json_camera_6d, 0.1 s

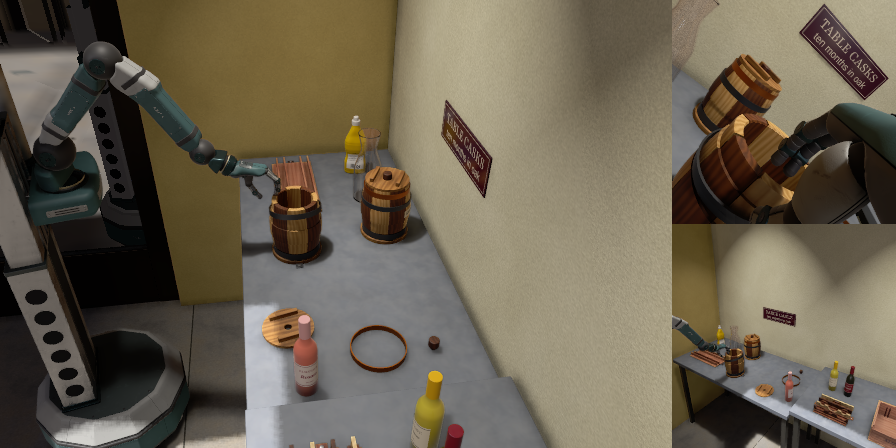R -215 -99 1761, 36 75 56, 93 -28 -23, 41, tips 15 19 124, 24 75 125, 6 74 125. Base. Camera 1169, 1 -81 -58
{"arm": {"position": [-0.215, -0.099, 1.761], "rotation": [0.010, -0.601, 0.799, 0.932, -0.285, -0.226], "gripper": 0.041, "thumb": [0.015, 0.019, 0.124], "index": [0.024, 0.075, 0.125], "middle": [0.006, 0.074, 0.125]}, "base": [0.000, 0.000, 0.000]}

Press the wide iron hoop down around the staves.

{"arm": {"position": [-0.215, -0.103, 1.759], "rotation": [0.010, -0.601, 0.799, 0.932, -0.285, -0.226], "gripper": 0.041, "thumb": [0.015, 0.018, 0.124], "index": [0.024, 0.075, 0.126], "middle": [0.006, 0.075, 0.125]}, "base": [0.000, 0.000, 0.001]}
